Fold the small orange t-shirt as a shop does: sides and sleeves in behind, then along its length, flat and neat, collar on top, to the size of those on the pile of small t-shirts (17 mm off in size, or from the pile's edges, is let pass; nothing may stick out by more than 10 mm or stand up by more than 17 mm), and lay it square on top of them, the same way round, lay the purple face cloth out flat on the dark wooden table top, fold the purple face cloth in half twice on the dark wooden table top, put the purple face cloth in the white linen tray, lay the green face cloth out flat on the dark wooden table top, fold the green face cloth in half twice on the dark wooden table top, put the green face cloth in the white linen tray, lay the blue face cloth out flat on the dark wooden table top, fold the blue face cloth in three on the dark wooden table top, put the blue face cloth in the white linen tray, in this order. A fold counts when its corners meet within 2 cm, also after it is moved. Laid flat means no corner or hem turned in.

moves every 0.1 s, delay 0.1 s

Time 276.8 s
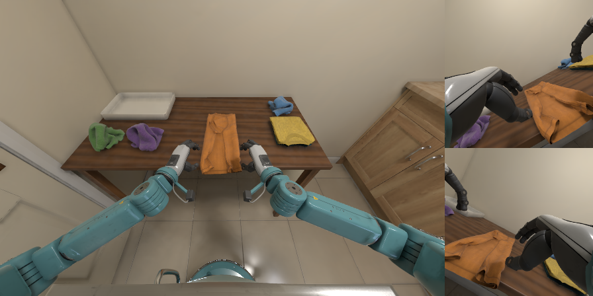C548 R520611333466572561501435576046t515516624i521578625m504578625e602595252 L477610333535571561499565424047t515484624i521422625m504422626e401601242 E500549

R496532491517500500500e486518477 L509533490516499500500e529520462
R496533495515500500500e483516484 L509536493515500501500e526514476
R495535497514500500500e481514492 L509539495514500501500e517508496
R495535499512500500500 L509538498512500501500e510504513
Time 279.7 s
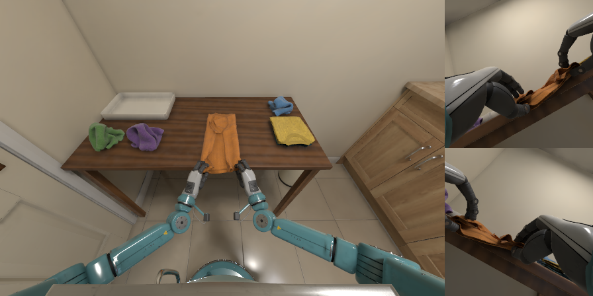C548 R517634338467547582501414550018t516533623i521564625m504569625e588604250 L483635338535547581499586450027t515473624i521432626m504431625e415608242 E500549

Rt499495501i500502500m500497500 Lt500499500i500502500m500502500
Rt500498501i500499500m500499501 Lt500495499i500505499m500502500
Rm500497501 L500500501t501487496i500510497m500505499
R499500500i500501500m500501500 Lt499500500i500502500m500504500
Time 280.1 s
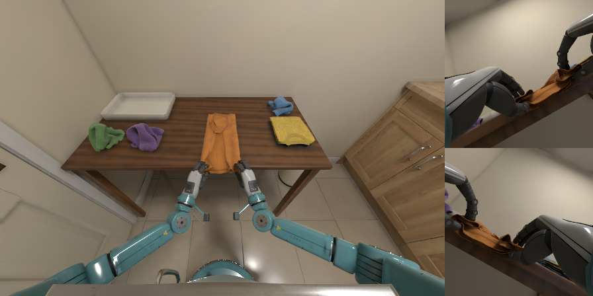C548 R517634338467547582501414550020t515530624i521563625m504567625e588604251 L483635338535547581499586450014t516465623i521439624m504434625e415608243 E500549

Rt501512497i500493498m500497499 Lt500495498i500504499m500503499
Rt502522493i500487496m500494498 Lt501485495i499510497m500506498
Rt502523491i500486495m500492497 Lt503477491i499516494m500508497
Rt502518492i499488495m500493497 Lt502480491i499514494m500507497
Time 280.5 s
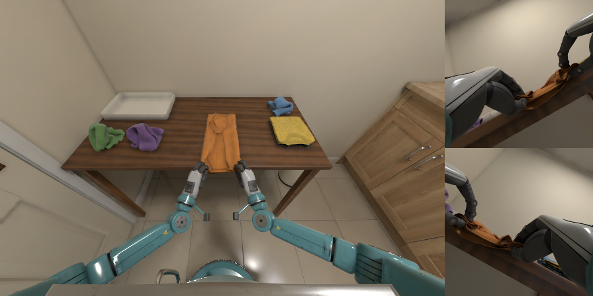C548 R516634338467547582501414550002t516542621i521557623m504562624e587604251 L483635338535547581499586450002t516458621i521443623m504439623e415608243 E500549

Rt503522489i499484493m500493497 Lt503478489i499517493m500507498
R499500501t503523488i499482492m500493498 Lt503476488i499519492
Rt504525487i499481492m500493498 Lt504475487i500520491m500507498
Rt504525486i498480491m500493498 Lt505473486i501522490m501507497
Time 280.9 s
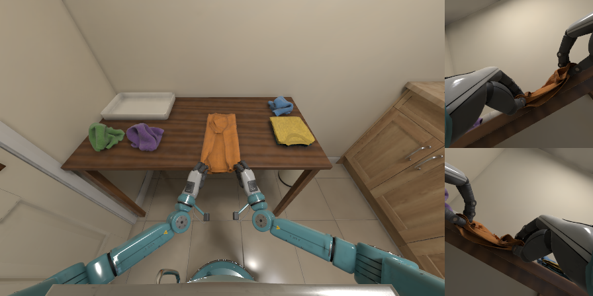C548 R516634338467547582501413550000t516545621i523557624m504558623e587604251 L483635338535547581499586450000t514457621i517443624m504444623e415608243 E500549

R500501500t504525486i497479491m500492497 L500500500m501507497
R499501500t505526486i499478490 Lt505473485i502523490m501508497
Rm501492497 Lt504472485i499524489
Rt506527485i500478489 L500500500m500508497
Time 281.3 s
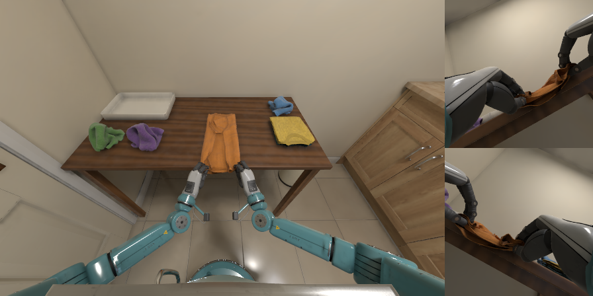C548 R516635338467547582501413550000t514545621i521556624m504557623e587604251 L483635338535547581499587450000t516457622i520443625m504445623e415608243 E500549

R500500500m501491496 Lt504471484m500508496
Li499525488
Rt506527485i500477489 L500500500m501508496
hold
Lt505471484
Lm500509496
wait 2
Lt505470484
hold
L500500501i499525488
Lt505470483i499526487
Lm501510495
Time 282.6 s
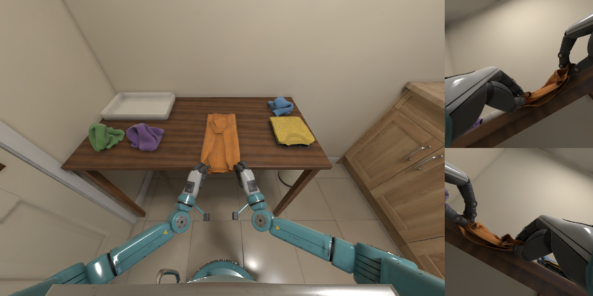C548 R516634338467547582501413550000t514545621i520556625m504557623e587604251 L483635338535547581499587450000t515456622i521443625m504445624e415608243 E500549

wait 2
L500496499t504473485i499524489m500508496
L500492498t502486494i500514494m500504498
L500491496t500507501i500497499m500493501
L500494493t500509502i500498500m500496502
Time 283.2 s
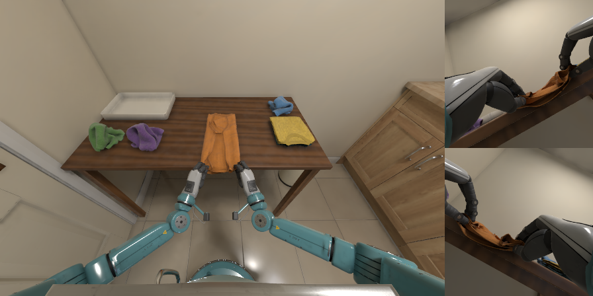C548 R516634338467547582501413550000t514545621i520556625m504557623e587604251 L483633337535547581499586450000t515457622i522444625m504445624e414608241 E500549

L500497490t500516502i499492500m500491501
L500498490t500509502i500496501m500497501
L500500491t500509500i500493500m500493500
L500504493t500502500i500498500m500498500
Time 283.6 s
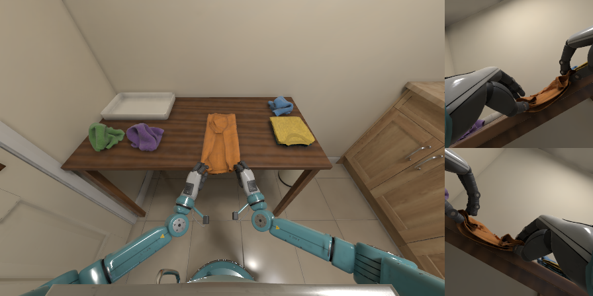C548 R516634338467547582501413550000t514545621i520556625m504557623e587604251 L483632334535547581499586450018t515470625i521437626m504437625e413608238 E500549

L500507497t500506500i500493500m500494500
L500509502t500502500i500498500m500498500
L500509506t500506500i500493500m500493500
L500507508t500510500i500490500m500490500
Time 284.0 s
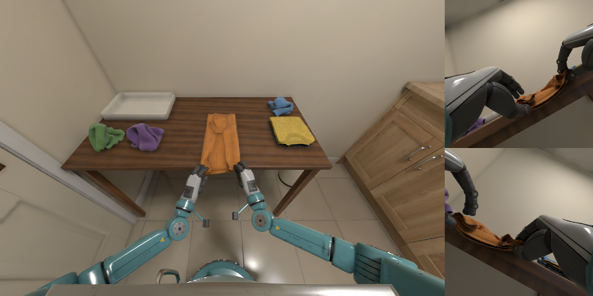C548 R516634338467547582501413550000t514545621i520556625m504557623e587604251 L483635333535547581499587450027t515474624i521432625m504432625e414608240 E500549

L500504506t500515500i500485500m500485500
Lt500513500i500488500m500488500
hold
hold
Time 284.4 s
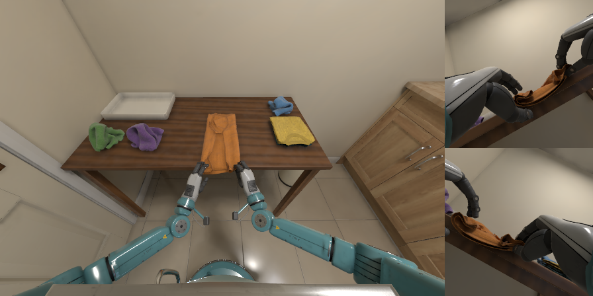C548 R516634338467547582501413550000t514545621i520556625m504557623e587604251 L483636335535547581499587450057t515489624i521417626m504417626e414608241 E500549

hold
hold
hold
L500500508500500499500
L500500515
